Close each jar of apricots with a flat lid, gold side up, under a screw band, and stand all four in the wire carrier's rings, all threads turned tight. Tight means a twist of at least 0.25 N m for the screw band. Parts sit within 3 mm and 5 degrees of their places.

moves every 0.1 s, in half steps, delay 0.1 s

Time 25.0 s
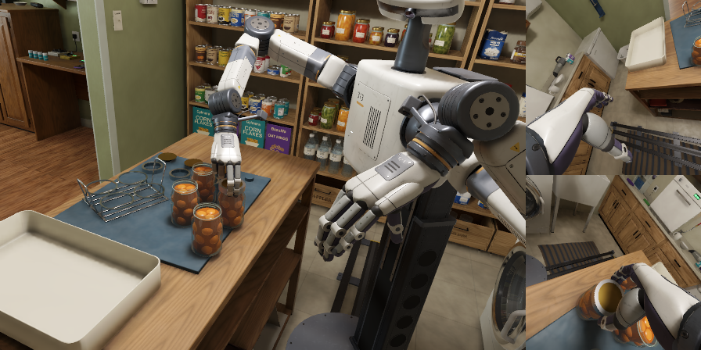C527 R486627475500600500516500401078t515500624i523594626m507592625r490542557l478541551e497541569 L538582359500600500597500523096t515512623i521394624m504394625r487393622l472396602e622587344

R500500500500494500500l500500503
R498500499502464501500t500501500l500500503
R498502499502428501500m499500500r500500502l500500503
R498502499500402500500r500500502l501500502
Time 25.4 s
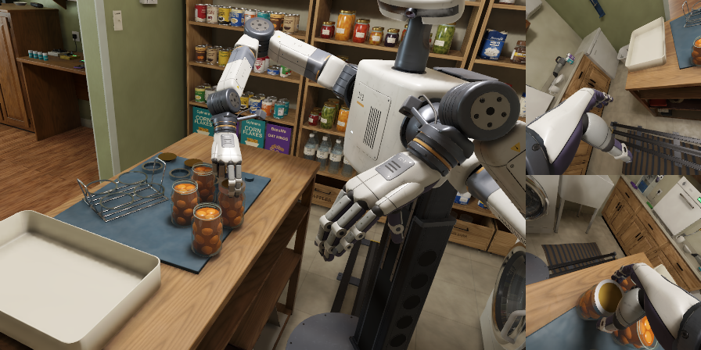C527 R486626475500600500525500403083t515497624i523595626m507596625r490540563l478540556e496544569 L538582359500600500597500523096t515512623i521394624m504394625r487393622l472396602e622586344

R501500498498388499500r500500502
R501498498500384500500r500500502l501500501
R501500498500384500500
R501500498502384501500l500499501e476506401
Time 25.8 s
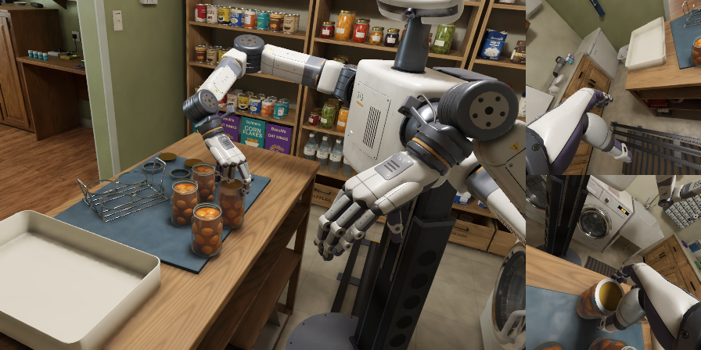C527 R486627475500600500585500447083t515498624i523595626m506596625r490540565l479540559e490555557 L538582359500600500597500523096t515512623i521394624m504394625r487393622l472396602e622586344

R500500500502382501500
R500500500502384501500
R500500500502384501500
R500500500501382502500e500484425
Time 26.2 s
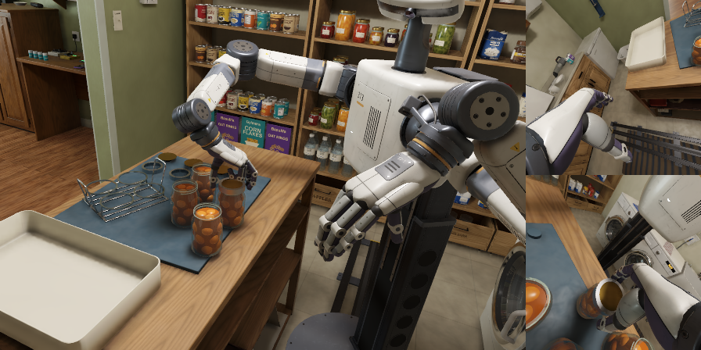C527 R486626475500600499596500527083t515498624i523595626m506596625r490540566l478539560e486556538 L538582359500600500597500523096t515512623i521394624m504394625r487393622l472396602e622586344

R498500499501384502500e508456433
R498500501501384502500e511450445
R499498502502384501500
R502500501502384501500
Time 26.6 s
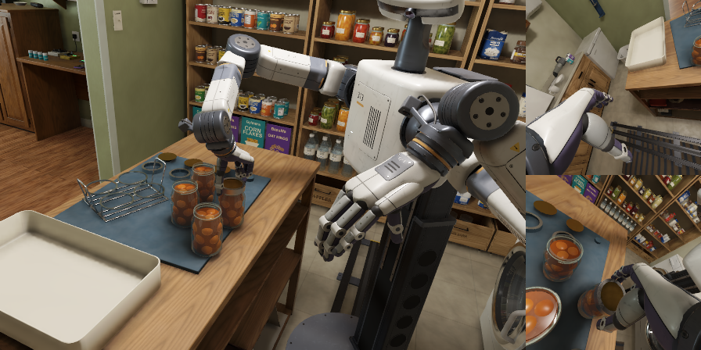C527 R486626475500600499545501589083t515498624i523595626m506596625r490540566l478539560e487550525 L538582359500600500597500523096t515512623i521394624m504394625r487393622l472396602e622586344

R500500500500386500500e507468496
R500500500500386500500
R499500502500386500500
R500500500500386500500
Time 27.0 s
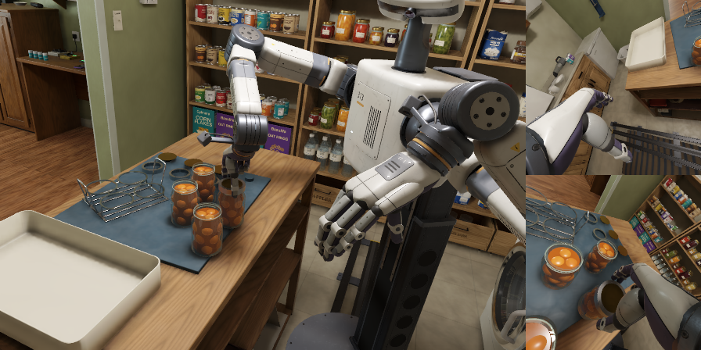C527 R486626475500600500463500593083t515498624i523595626m506596625r490540566l478539560e488543523 L538582359500600500597500523096t515512623i521394624m504394625r487393622l472396602e622586344

R500498500500388500500
R500498500500394500500
R500498500499408502500
R500500500499444502500
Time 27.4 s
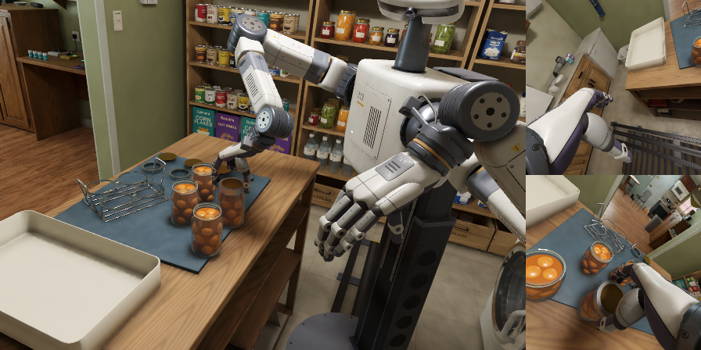C527 R486626475500600500408500539083t515498624i523595626m506596625r490540566l478539560e489538534 L538582359500600500597500523096t515512623i521394624m504394625r487393622l472396602e622587344

R500500500500478500500
hold
hold
R501502502498502499500
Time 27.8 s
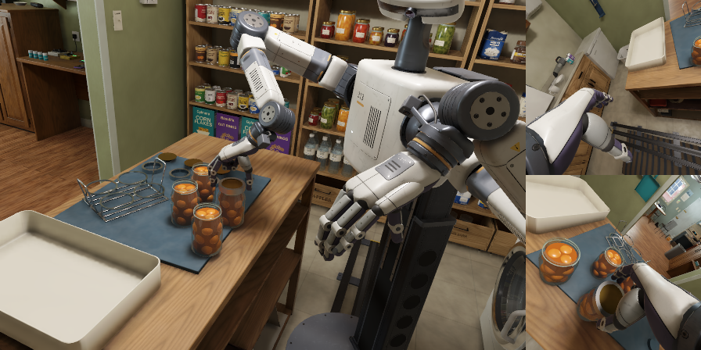C527 R486626475500600500401500513083t515498624i523595626m506596625r490540566l478539560e490537540 L538582359500600500597500523096t515512623i521394624m504394625r487393622l472396602e622586344

R505502504t500507500i500495500m500494500
Rt500504501i500499500m500498500
R502500501t500517501i500493501m500492500r500500498l501500498
Rt500504500i500496500m500495500r500500501l501500500
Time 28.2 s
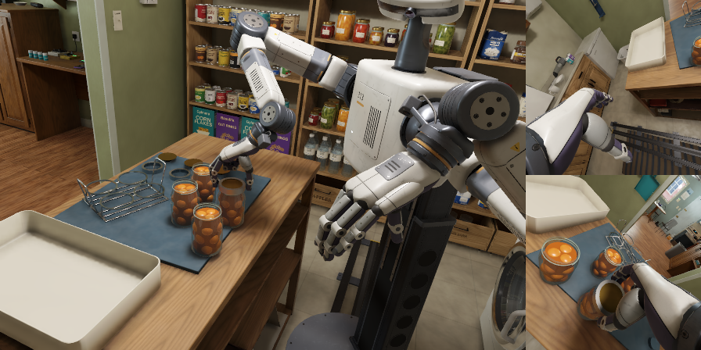C527 R486626475500600499401500514075t515502625i523592626m506592625r490540566l478539560e490537541 L538582359500600500597500523096t515512623i521394624m504394625r487393622l472396602e622586344

Rt500496499i500495499m500495500r500500501
Rt500505500i500499500m500496500r500500501
Rt501524499i500493501m500490499r500500497l500500498
Rt502538494i499485500m500482496
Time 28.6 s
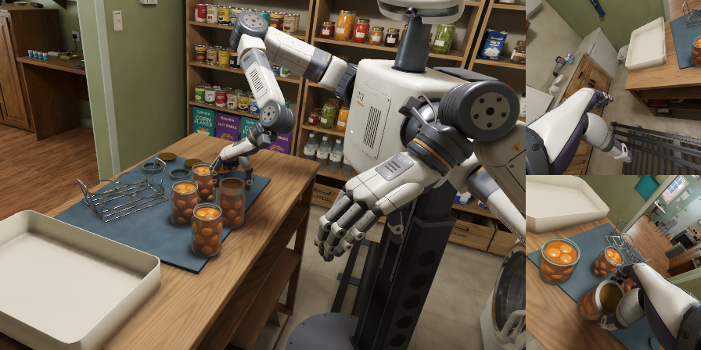C527 R486627475500600499401500514070t515504625i523589625m506588626r490540566l479539560e490537541 L538582359500600500597500523096t515512623i521394624m504394625r487393622l472396602e622586344

R500500500500506500500t502539493i499482499m500481496r500500497l501500497
R498500499500536500500t502539492i498480498m500478495r500500497l501501497
R498500499500570500500i498480498m500478495
R498500499500594500500r500500497l500500498
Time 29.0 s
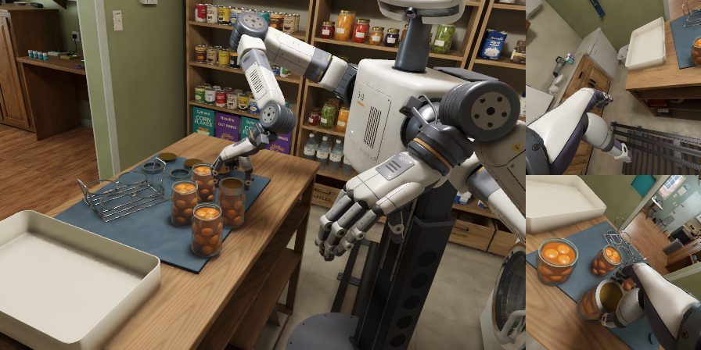C527 R486626475500600499403500524065t515508625i524588626m506587625r490540562l479539556e490538538 L538582359500600500597500523096t515512623i521394624m504394625r487393622l472396602e622586344

R500500500500606500500r500500497l500500498
R502500501502610501500
R502500501501612498500t503537493i498483499m500479496r500501497l500501498
R500502500500612500500e495530475
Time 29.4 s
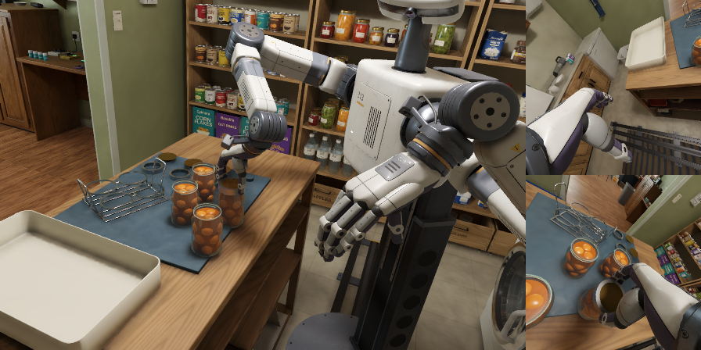C527 R486627475499600499443500582065t515507625i524587626m506587625r490540559l479540554e488544527 L538582359500600500597500523096t515512623i521394624m504394625r487393622l472396602e622586344

R500502500500612500500t503535493m500480496l500501498
R500502500500612500500i498484499r500501499
R500502500500612500500t503535494l500501499
R500502500500610500500t502531495i498486499m500482497r500501499l500501499
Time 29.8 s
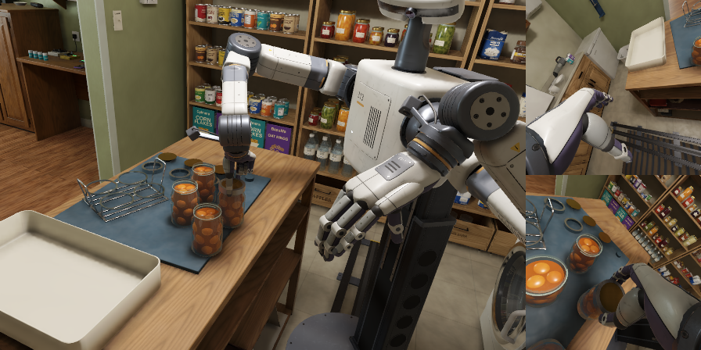C527 R486627475499600500520500598065t515507625i524587626m506587625r490541557l478541551e486550524 L538582359500600500597500523096t515512623i521394624m504394625r487393622l472396602e622586344

R500502500500612500500t502521498i498490500m501488499r499501499e497514539
R500502500498612499500t501519499i498492500r499501499
R500502500498610499500t501521498i498491500m501487498r499502499
R500502500500612500500t501524497i498489499m500485497r500501500
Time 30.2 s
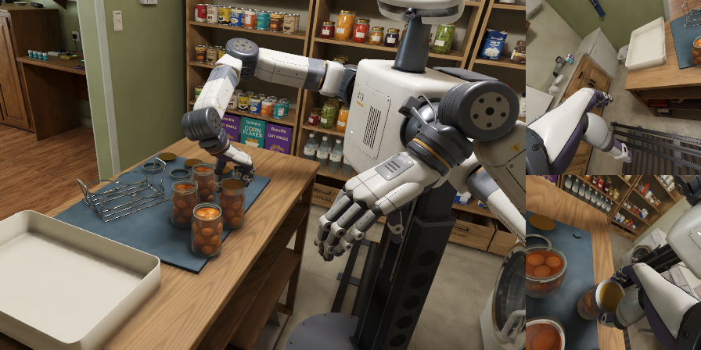C527 R486627475499600500585500553066t516507625i524587626m506588625r490542556l478542551e486554532 L538582359500600500597500523096t515512623i521394624m504394625r487393622l472396602e622587344

R500502500500612500500t502534494i498484499m500481496
R500502500500610500500t502537493i498482499m500480496
R500500500500610500500e523488595
R500502500500612500500t501535494i498483499m500481497
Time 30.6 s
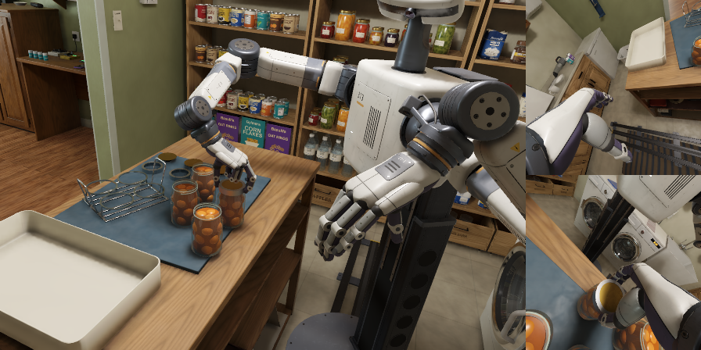C527 R486627475500600501597500476065t516507624i524587626m506587625r490543556l478542550e487556549 L538582359500600500597500523096t515512623i521394624m504394625r487393622l472396602e622587344

R500502500500612500500t501533495i498485499m500482497
R500502500498602501500t501531495i498486499m500483497
R500502500498588501500t501528497i499488500m501484498e530452545
R500500500498554499500t501526497i499489500m501485498
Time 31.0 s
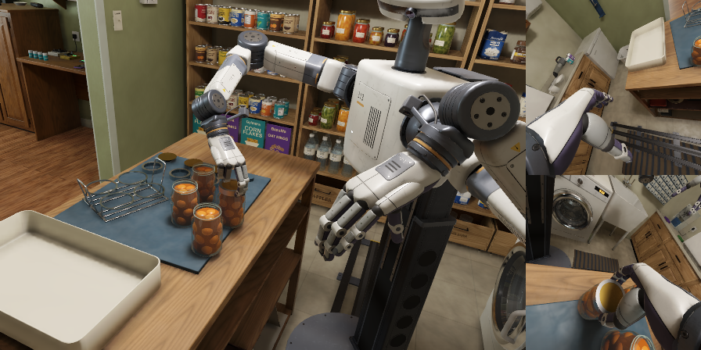C527 R486628475500600501552501415065t516507625i523587626m505587625r490543556l478542550e494551566 L538582359500600500597500523096t515512623i521394624m504394625r487393622l472396602e622587344

Rt503525498m500486498
R499500498500504500500t504529496i498487499m500484497
Rt505533495i498485499m500482497
Rt504536494i498484499m500481496
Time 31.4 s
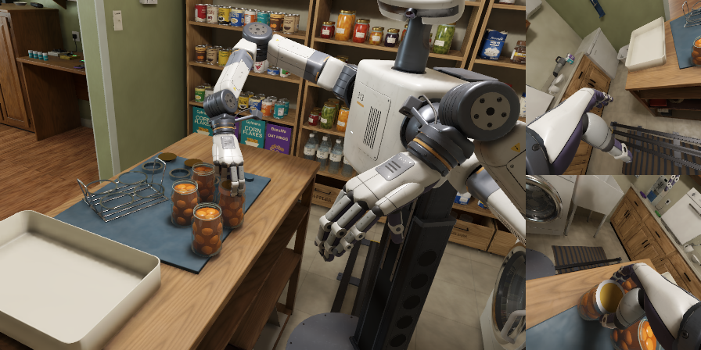C527 R486628475501600500530500405065t515507624i524587626m506587625r490543556l478542550e496545569 L538582359500600500597500523096t515512623i521394624m504394625r487393622l472396602e622587344

Rt503535494
Ri498485499
R500498500t502533495i498486499m500483497
R500486500t502531495
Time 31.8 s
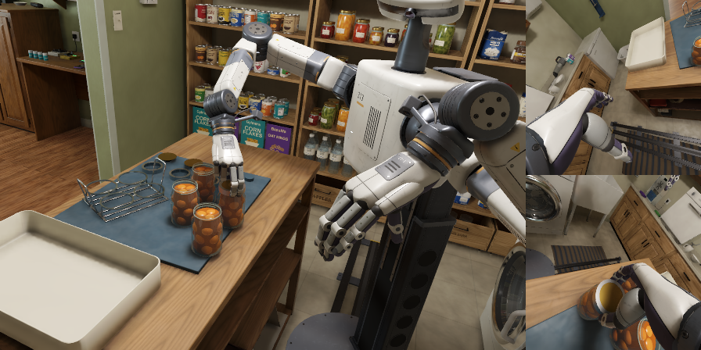C527 R486628475500600500530500405065t516507625i524587626m506587625r490543556l478542550e496545569 L538582359500600500597500523096t515512623i521394624m504394625r487393622l472396602e622587344

R500474500500494500500t502530496i498487499 L499500502502500501500t500497501i500503501m500504500r500504500l500503501
R501474498500466500500t501529496i498488499m501484497 L491504508508500502500t500492502i500504501m500502500
R500486500500434500500 L482510518515500505500t500497501i500503501m500503500
R501490498500408500500 L469516526525500506500t500488503i500506502m500505501
